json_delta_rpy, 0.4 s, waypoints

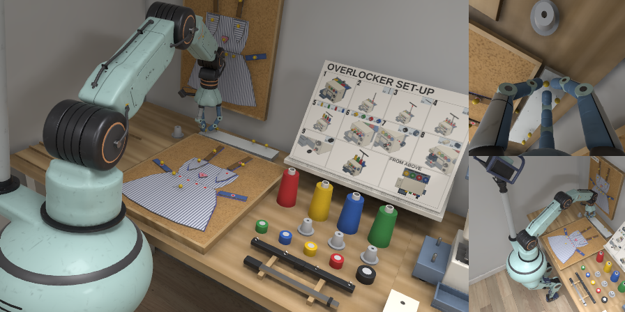R 612 134 25, -1 0 -100, 100 -3 -1, 16, tips 0 -16 146, 14 8 146, -14 8 147. Base. Camera -525 -574 668, 78 40 -49, 50 -86 9

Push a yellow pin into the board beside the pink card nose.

{"arm": {"position": {"x": 0.0, "y": 0.0, "z": -4.0}, "grip": 0.12, "thumb": {"thumb_x": 0.0, "thumb_y": -0.4, "thumb_z": 0.0}, "index": {"index_x": 0.9, "index_y": 0.4, "index_z": -0.1}, "middle": {"middle_x": 0.0, "middle_y": 0.1, "middle_z": 0.0}}, "base": {"forward": 0.1, "left": 0.0, "turn_left": 0.0}}
